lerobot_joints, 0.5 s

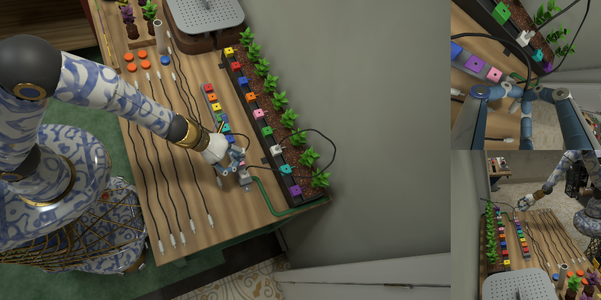R joints 11 26 3 123 40 -23 30, 607 -138 139, 69 -33 -64, -4 -90 42, 1, tips 0 -14 133, 2 2 133, -8 6 132. Torso joints 505. Base. Camera 379 -404 929, 23 36 -90, 93 -35 9
{"j1.pos": 11.0, "j2.pos": 25.7, "j3.pos": 3.2, "j4.pos": 123.2, "j5.pos": 39.5, "j6.pos": -22.8, "j7.pos": 29.5, "grip.pos": 1, "thumb_x.pos": 0.0, "thumb_y.pos": -13.5, "thumb_z.pos": 132.6, "index_x.pos": 1.7, "index_y.pos": 1.9, "index_z.pos": 132.7, "middle_x.pos": -8.2, "middle_y.pos": 5.6, "middle_z.pos": 131.6, "t1.pos": 504.8, "forward.pos": 0.0, "left.pos": 0.0, "turn_left.pos": 0.0}

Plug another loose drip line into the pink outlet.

{"j1.pos": 20.3, "j2.pos": 40.0, "j3.pos": 17.2, "j4.pos": 121.9, "j5.pos": 23.4, "j6.pos": -50.3, "j7.pos": 63.2, "grip.pos": 12, "thumb_x.pos": 0.0, "thumb_y.pos": 8.2, "thumb_z.pos": 116.5, "index_x.pos": -23.3, "index_y.pos": -13.9, "index_z.pos": 102.6, "middle_x.pos": 13.9, "middle_y.pos": -8.3, "middle_z.pos": 107.6, "t1.pos": 504.8, "forward.pos": 0.0, "left.pos": 0.1, "turn_left.pos": 0.0}
